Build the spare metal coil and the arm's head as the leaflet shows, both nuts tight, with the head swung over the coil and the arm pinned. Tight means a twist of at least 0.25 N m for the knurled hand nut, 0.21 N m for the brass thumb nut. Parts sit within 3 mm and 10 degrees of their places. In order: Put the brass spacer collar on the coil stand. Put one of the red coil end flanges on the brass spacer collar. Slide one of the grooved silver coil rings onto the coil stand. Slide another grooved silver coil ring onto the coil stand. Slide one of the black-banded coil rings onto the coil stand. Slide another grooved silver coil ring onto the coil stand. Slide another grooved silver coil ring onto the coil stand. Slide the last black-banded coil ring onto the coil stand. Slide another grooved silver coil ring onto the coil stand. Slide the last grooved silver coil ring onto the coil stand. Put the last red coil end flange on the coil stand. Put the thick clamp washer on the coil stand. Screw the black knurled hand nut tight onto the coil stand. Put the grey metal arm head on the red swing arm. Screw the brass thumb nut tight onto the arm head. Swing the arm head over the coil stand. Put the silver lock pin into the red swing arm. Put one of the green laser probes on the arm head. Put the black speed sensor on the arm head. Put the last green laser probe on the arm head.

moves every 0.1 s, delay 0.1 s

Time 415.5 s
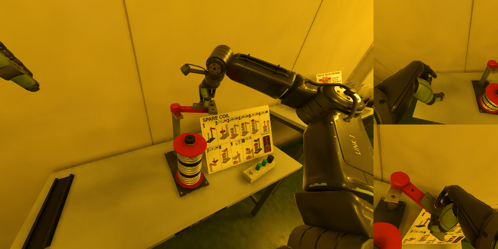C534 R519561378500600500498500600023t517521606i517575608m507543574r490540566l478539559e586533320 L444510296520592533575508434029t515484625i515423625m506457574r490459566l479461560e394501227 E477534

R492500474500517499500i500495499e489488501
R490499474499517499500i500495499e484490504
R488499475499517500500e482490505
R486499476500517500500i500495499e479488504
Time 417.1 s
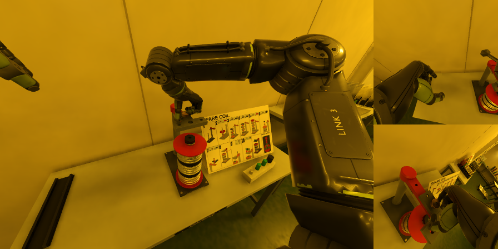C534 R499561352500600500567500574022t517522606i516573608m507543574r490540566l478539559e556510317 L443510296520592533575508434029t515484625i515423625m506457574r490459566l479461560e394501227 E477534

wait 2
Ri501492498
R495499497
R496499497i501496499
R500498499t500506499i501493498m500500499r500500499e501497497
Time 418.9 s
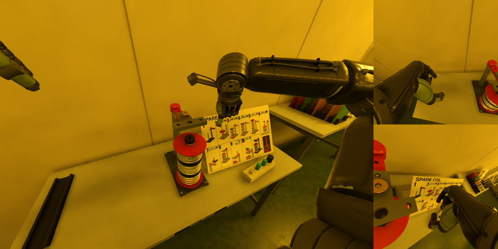C534 R537567350500600500535500594018t517524606i517570608m507543574r490540566l479539559e604529303 L443510297520592533575508434029t515484625i515423625m506457574r490459566l479461560e394501227 E477534

R535536496500488500500
R533538497500487500500
R532538497501487500500
R532539497501488500500
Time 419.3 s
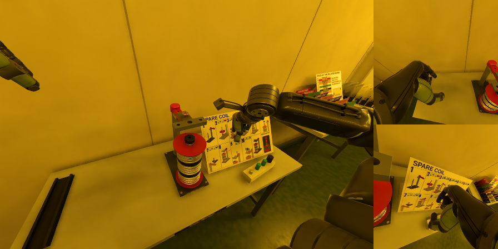C534 R552584349500600500516500599018t517524606i517570608m507543574r490540566l479539559e618555291 L443510297520592533575508434029t515484625i515423625m506457574r490459566l479461560e394501227 E477534

R531539497500488500500e516551458
R530539497500488499500
R530540497501488499500
R530541497501487500500
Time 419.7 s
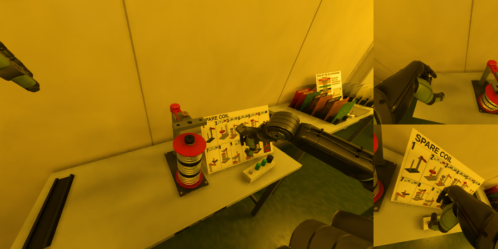C534 R566602348500600500498500600018t517524606i517570608m507543574r490540566l479539559e623575272 L443510297520592533575508434029t515484625i515423625m506457574r490459566l479461560e394501227 E477534

R528541498500487500500e501527460
R524541498500489500500e498520470
R519540499501492500500e498513477
R510532499501496500500e498507486
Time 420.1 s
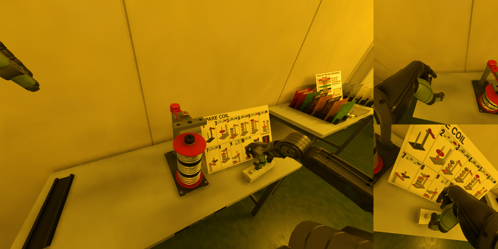C534 R578621348500600500480500598018t517524606i517570608m507543574r490540566l479539559e623583259 L443510297520592533575508434029t515484625i515423625m506457574r490459566l479461560e394501228 E477534

R503522499e498504495
R499510500
R499503500500500500500
hold
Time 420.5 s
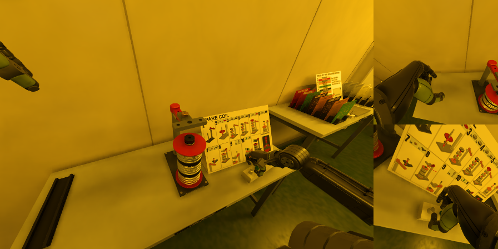C534 R580630347500600500478500597018t517524606i517570608m507543574r490540566l479539559e623584257 L443510297520592533575508434029t515484625i515423625m506457574r490459566l479461560e394501227 E477534

hold
hold
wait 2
R498499502
hold
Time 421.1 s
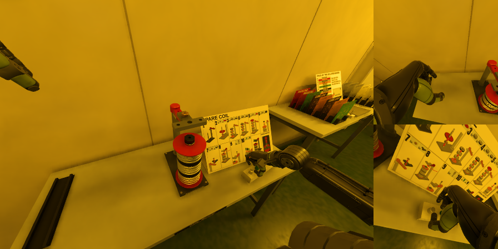C534 R580630348500600500478500597018t517524606i517570608m507543574r490540566l479539559e623584257 L443510297520592533575508434029t515484625i515423625m506457574r490459566l479461560e394501228 E477534

hold
hold
R500505500
R501512500
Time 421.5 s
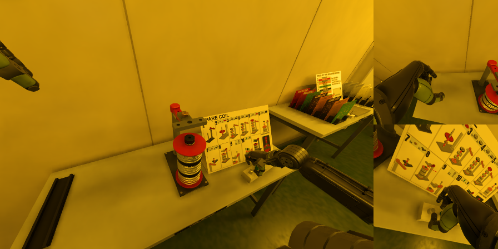C534 R580631348500600500478500597018t517524606i517570608m507543574r490540566l479539559e623584258 L443510297520592533575508434029t515484625i515423625m506457574r490459566l479461560e394501228 E477534

R501513500
R501511500
hold
R499501499
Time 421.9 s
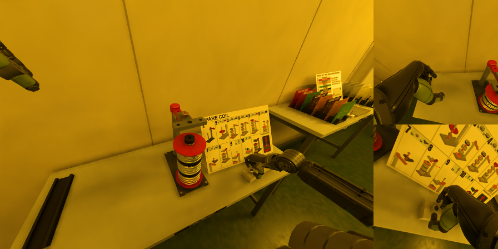C534 R581636348500600500478500597018t517524606i517570608m507543574r490540566l479539559e623584257 L443510297520592533575508434029t515484625i515423625m506457574r490459566l479461560e394501228 E477534

hold
R499499500
Rt501505500i500495500
hold
Ri501495500
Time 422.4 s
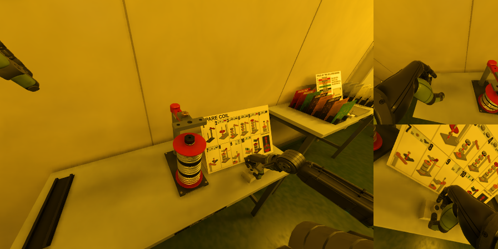C534 R581636348500600500478500597015t517526606i517568608m507543574r490540566l479539559e623584257 L443510297520592533575508434029t515484625i515423625m506457574r490459566l479461560e394501228 E477534

Ri501495500
Rt500501500i501495500
Rt500501500i500495500
Rt500503500i500495500
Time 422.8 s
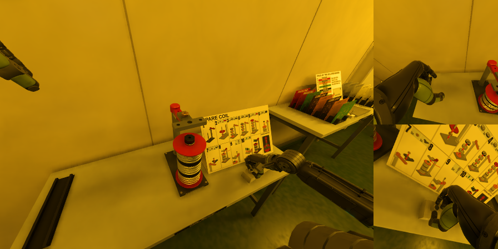C534 R581636348500600500478500597009t518529606i518562608m507543574r490540566l479539559e623584257 L443510297520592533575508434029t515484625i515423625m506457574r490459566l479461560e394501228 E477534

Rt499500500i500495500
Rt500501499i500498498
Rt501504498i501496497m500500498r500501498l500500499
Rt501508497i501494496m500500497r500500497l501500497
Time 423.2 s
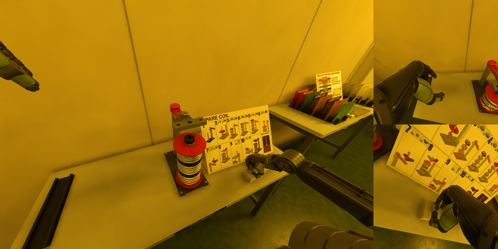C534 R581636348500600500478500597007t517529606i518559608m507543574r490540566l479539559e623584257 L443510297520592533575508434029t515484625i515423625m506457574r490459566l479461560e394501228 E477534

Rm500500497
Rt500507497i501492496m500500497r500500497
Rt500507497i502491496m500500497r500500497l500500498
Rm500500497l500500498
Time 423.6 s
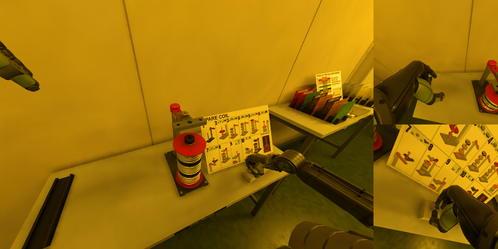C534 R581636348500600500478500597005t518532606i518560608m507543570r490540562l479539556e623584257 L443510297520592533575508434029t515484625i515423625m506457574r490459566l479461560e394501228 E477534

Rm500500497r500500497l500500498
Rm500500497l500501498
hold
Rm500500497r500501498l500501498
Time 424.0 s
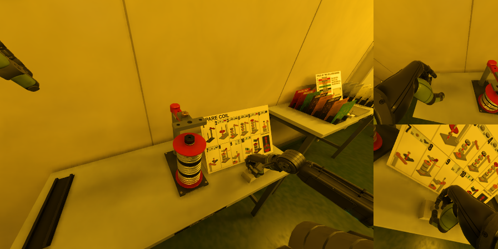C534 R581636348500600500478500597005t518532607i519560608m507543566r491540559l479540553e623584257 L443510297520592533575508434029t515484625i515423625m506457574r490459566l479461560e394501228 E477534

R499498500e499503499
R499490500e499502500
R499480500m500501498r499501499l500501499e501498500
R499475500e501496503
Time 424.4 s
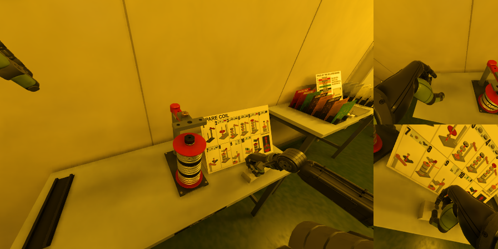C534 R581631348500600500478500598005t518532607i519560609m507544564r490541557l478541552e623584257 L443510297520592533575508434029t515484625i515423625m506457574r490459566l479461560e394501227 E477534

R496472502500501499500e501495507
R488466507500505499500m500501500r500501499l500501499e502490519
R479460512499510500500e504478532
R472459515499512500500e502466543
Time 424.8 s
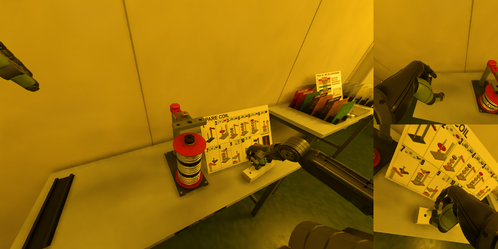C534 R576617351500600500486500599005t518532607i519560609m507545563r490542556l478542551e624579265 L443510297520592533575508434029t515484625i515423625m506457574r490459566l479461560e394501228 E477534

R468459516500513500500
R467460517500513499500
R467460517500513499500
R466460516499513500500
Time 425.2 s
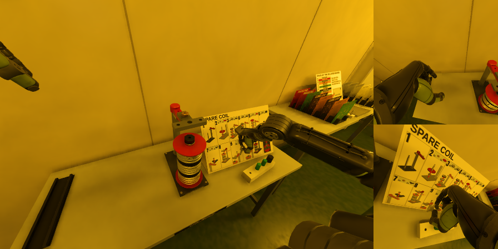C534 R562599358501600500505500600005t518532607i519560609m507545563r490542556l478542551e621561286 L443510297520592533575508434029t515484625i515423625m506457574r490459566l479461560e394501227 E477534

R465461516500513500500
R464462515500513500500
R463462515500513500500
R462463515500513500500
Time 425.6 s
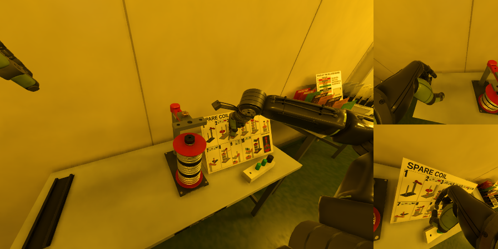C534 R546582365500600500525500597005t518532607i519560609m507545563r490542556l478542551e608541304 L443510297520592533575508434029t515484625i515423625m506457574r490459566l479461560e394501227 E477534

R461464514500513500500
R460465513500513500500
R459465512500513500500e450464519
R458467510501513499500e447466515
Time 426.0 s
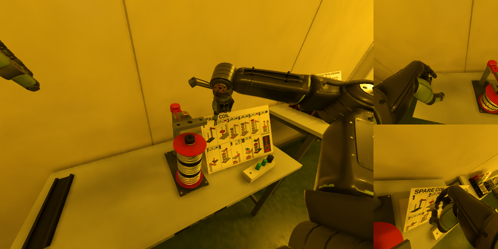C534 R529567371500600499544501590005t518532607i519560609m507545563r490542556l478542551e587525315 L443510297520592533575508434029t515484625i515423625m506457574r490459566l479461560e394501227 E477534

R457468509501513499500e445473513
R454472508500513500500e442480511
R452476506501513500500e439484507
R451481502501512500500e439489504
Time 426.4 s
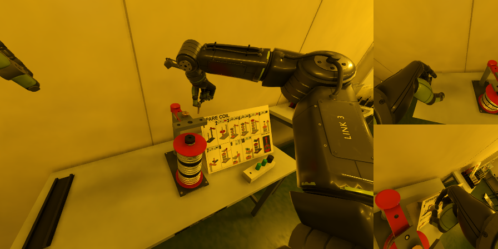C534 R509556375501600500562500579005t518532607i519560609m507545563r490542556l478542551e561515320 L443510297520592533575508434029t515484625i515423625m506457574r490459566l479461560e395501227 E477534

R453486499501511500500e441494501
R463492497500509500500e452495497
R476496497500507500500e466495494
R490497498e483496495
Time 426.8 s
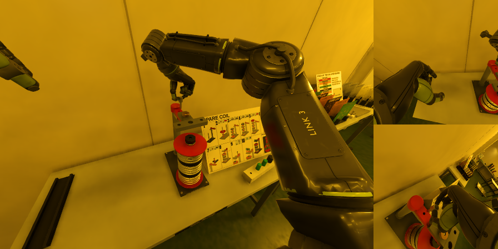C534 R492552375501600499572500569005t518532607i519560609m507545563r490542556l478542551e540513319 L443510296520592533575508434029t515484625i515423625m506457574r490459566l479461560e395501227 E477534

hold
R502498499501500501500
hold
hold
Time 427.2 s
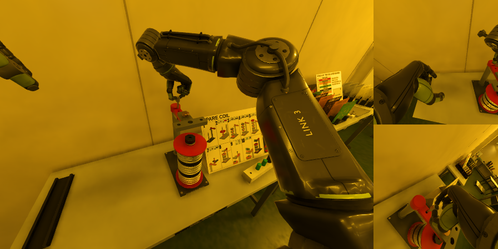C534 R491552374500600500573500568005t518532607i519560609m507545563r490542556l478542551e539512319 L443510296520592533575508434029t515484625i515423625m506457574r490459566l479461560e395501227 E477534

hold
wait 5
R502499499
R502499498
hold
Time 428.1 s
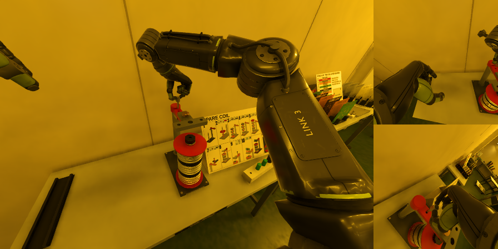C534 R492552374500600500573500569005t518532607i519560609m507545563r490542556l478542551e540512319 L443510296520592533575508434029t515484625i515423625m506457574r490459566l479461560e395501227 E477534

R501499499
hold
hold
R501501498
R502503497
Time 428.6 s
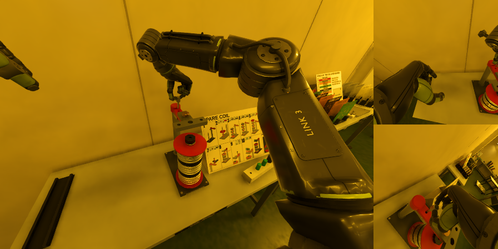C534 R492552374500600500573500569005t518532607i519560609m507545563r490542556l478542551e540512319 L443510296520592533575508434029t515484625i515423625m506457574r490459566l479461560e395501227 E477534

R502504498
R502504499
R501504499
R501504499
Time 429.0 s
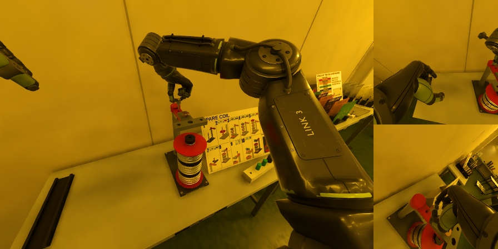C534 R492554374500600500573500569005t518532607i519560609m507545563r490542556l478542551e541513319 L443510296520592533575508434029t515484625i515423625m506457574r490459566l479461560e395501227 E477534

R501504499
R501504498
R501504498
R501505499
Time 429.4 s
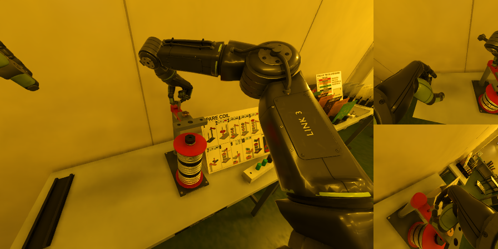C534 R492557374500600500573500569005t518532607i519560609m507545563r490542556l478542551e542514320 L443510296520592533575508434029t515484625i515423625m506457574r490459566l479461560e395501227 E477534

R501505499
R500505499
R500504499
R501504499
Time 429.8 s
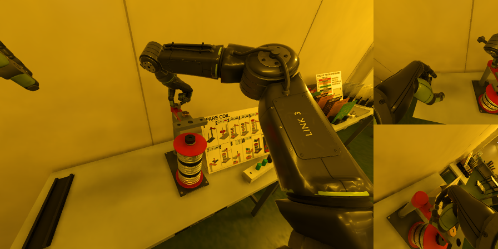C534 R492559374500600500573500569005t518532607i519560609m507545563r490542556l478542551e542515321 L443510296520592533575508434029t515484625i515423625m506457574r490459566l479461560e395501227 E477534

R501504499
R501504499
R501504500
R501505500
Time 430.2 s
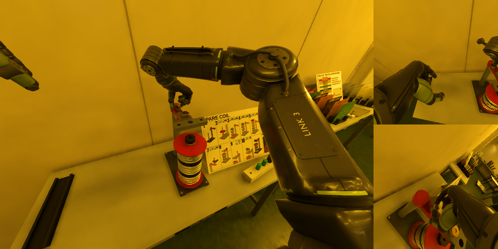C534 R492562374500600500573500569005t518532607i519560609m507545563r490542556l478542551e543515321 L443510296520592533575508434029t515484625i515423625m506457574r490459566l479461560e395501227 E477534

R501504499
R501503499
hold
R501499499
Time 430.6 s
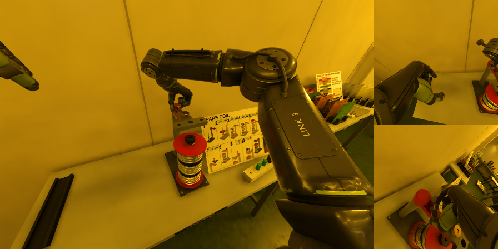C534 R492563374500600501573500569005t518532606i519560608m507545563r490542556l478542551e543516322 L443510296520592533575508434029t515484625i515423625m506457574r490459566l479461560e395501227 E477534

hold
hold
hold
hold
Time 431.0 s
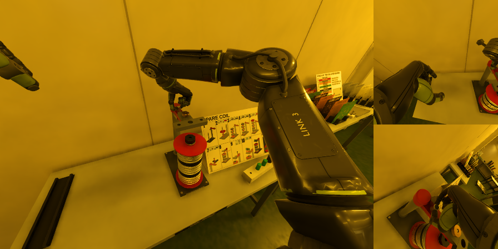C534 R492563374500600500573500569005t518532606i519560609m507545563r490542556l478542551e543516322 L443510296520592533575508434029t515484625i515423625m506457574r490459566l479461560e395501227 E477534

hold
Rt501505497i501491495r500501500
Rt500502499i500496498
Rt500499500i500501500r500499500
Rt499497500i500503500r500499500
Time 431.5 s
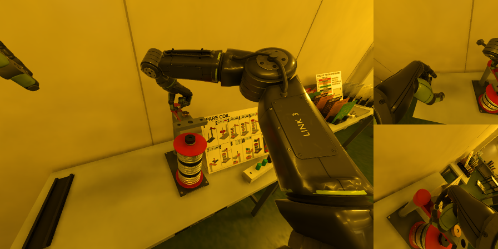C534 R492563374500600500573500569006t518532607i518560609m507545563r490543556l478542551e543516322 L443510296520592533575508434029t515484625i515423625m506457574r490459566l479461560e395501227 E477534

R501499500t499495501i500504500
Rt499490501i499511499m500499504r500499502l500499501
Rt499491501i499509499m500498507r500499506l501498505
Rt500497499i499506499m500498507r500499505l500498504
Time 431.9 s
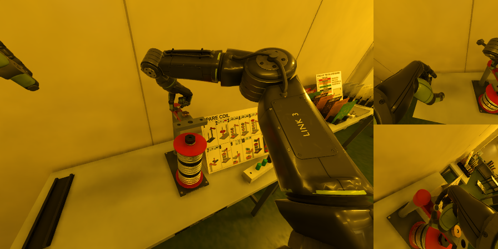C534 R492563374500600500573500569017t517524608i518568608m507544565r490541557l478541551e543516322 L443510296520592533575508434029t515484625i515423625m506457574r490459566l479461560e395501227 E477534

Ri499501500m499500506l501498504
Rt500502499m499500505r500500502l500499504
R500498499r500500502
R501490499m500500502r500500502
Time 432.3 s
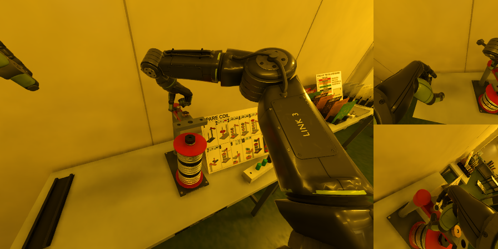C534 R492563374500600500573500569019t517523606i517571608m506543573r490540562l478539557e543516322 L443510296520592533575508434029t515484625i515423625m506457574r490459566l479461560e395501227 E477534

R504480499500499500500r500500502l501500502
R517478499500497500500r500500502
R534482499500494500500r500500502
R546493498500492500500r500500502
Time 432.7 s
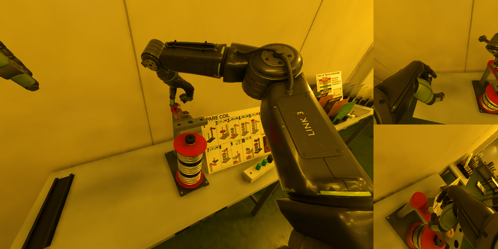C534 R495556374500600500571500570019t517523606i517571608m506543574r490540564l479539559e546514320 L443510296520592533575508434029t515484625i515423625m506457574r490459566l479461560e395501227 E477534

R552505498500491500500e555503495
R552513498499491500500e556508492
R550517497499492500500e554514491
R548520495500492500500e553519489
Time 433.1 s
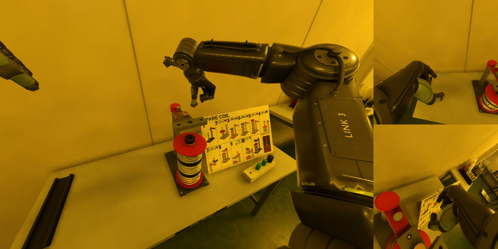C534 R519559374500600500560500580019t517523606i517571608m506543574r490540566l479539560e575517317 L443510296520592533575508434029t515484625i515423625m506457574r490459566l479461560e394501227 E477534

R547521494500492500500e551522486
R546523493500492500500e548526484
R545525493500492500500e546530482
R544526492500492500500e544533479
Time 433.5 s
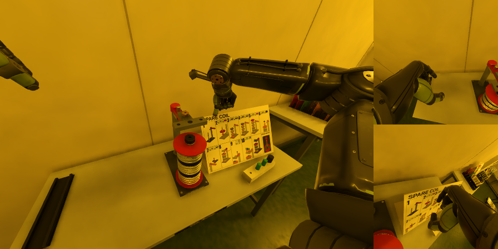C534 R540569371500600500550500587019t517523606i517571608m506543574r490540566l479539560e597528310 L443510297520592533575508434029t515484625i515423625m506457574r490459566l479461560e394501227 E477534

R543527491500492500500
R541530490500491500500
R540531489500491500500
R539531488500492499500
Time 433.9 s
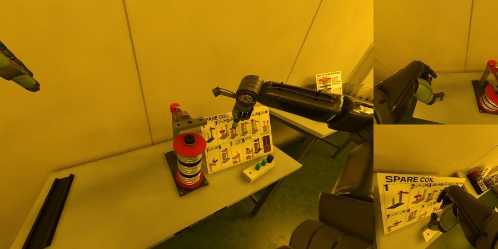C534 R559583368500600500538500593019t517523606i517571608m506543574r490540566l479539560e614547298 L443510297520592533575508434029t515484625i515423625m506457574r490459566l479461560e394501227 E477534

R538533487500492499500
R536534486500492500500
R534535485500492500500
R531537484501492500500
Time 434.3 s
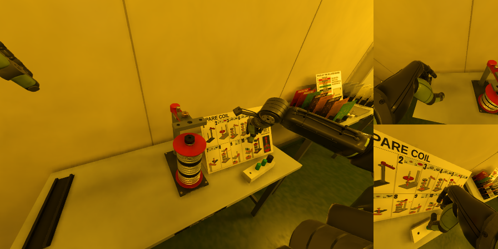C534 R575596363500600499528500596019t517523606i517571608m506543574r490540566l479539560e621562286 L443510297520592533575508434029t515484625i515423625m506457574r490459566l479461560e394501227 E477534

R529538484501492500500
R526540484500493500500
R522541486500494500500e500522467
R514535491500496500500e499516477
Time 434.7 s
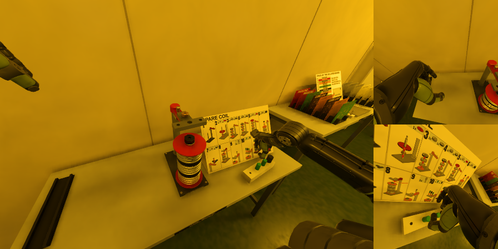C534 R589616356500600500515500599019t517523606i517571608m506543574r490540566l479539560e624579264 L443510297520592533575508434029t515484625i515423625m506457574r490459566l479461560e394501227 E477534

R506525496500498500500e499508489
R501514498
R499505499
R499500500
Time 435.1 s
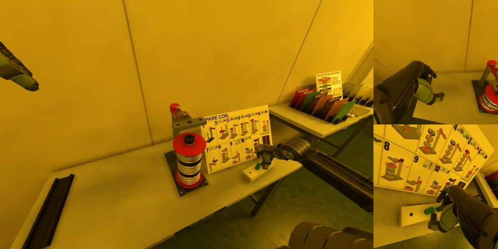C534 R592626354500600500511500599019t517523606i517571608m506543574r490540566l479539560e624581261 L443510297520592533575508434029t515484625i515423625m506457574r490459566l479461560e394501227 E477534

hold
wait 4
R498499501
hold
hold
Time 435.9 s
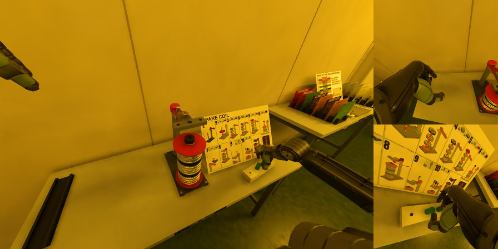C534 R592626354500600500512500599019t517523606i517571608m506543574r490540566l479539560e624580262 L443510297520592533575508434029t515484625i515423625m506457574r490459566l479461560e394501228 E477534

hold
R500505499
R500512499
R501514499
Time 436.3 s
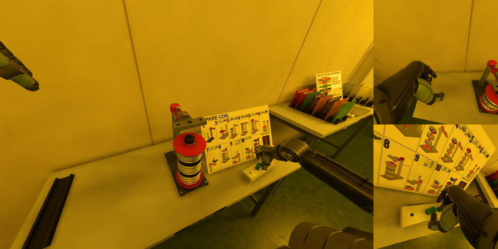C534 R592629354500600499512501599019t517523606i517571608m506543574r490540566l479539560e624580261 L443510297520592533575508434029t515484625i515423625m506457574r490459566l479461560e394501228 E477534

R501511499
R500506499
hold
hold
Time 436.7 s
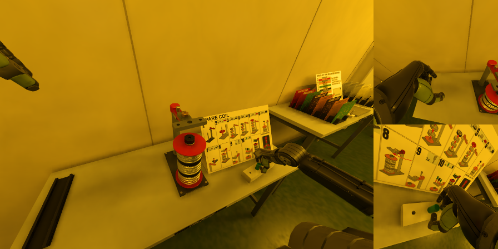C534 R593632354500600500512500599019t517523606i517571608m506543574r490540566l479539560e624581261 L443510297520592533575508434029t515484625i515423625m506457574r490459566l479461560e394501228 E477534

Rt500505500i500495500
hold
Ri500495500
Ri501495500
Ri501495500
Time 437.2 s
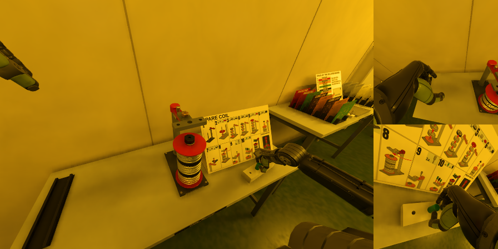C534 R593632354500600500512500599012t517528607i517566608m506543574r490540566l479539560e624581261 L443510297520592533575508434029t515484625i515423625m506457574r490459566l479461560e394501227 E477534

Rt501501500i501495500
Rt500503500i500495500
Rt500504500i500495500
Rt500501499i500498499
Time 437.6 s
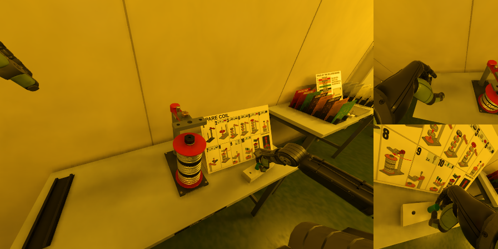C534 R593632354500600500512500599008t517529607i518561609m506543574r490540566l479539560e624581261 L443510297520592533575508434029t515484625i515423625m506457574r490459566l479461560e394501228 E477534

Rt500504498i501496497m500500498r500500498l500500498
Rt501507496i502493495m500500497r500500497l500500497
Rm500500497l501500497
Rt501507497i502491496m500500497r500500497l501501497
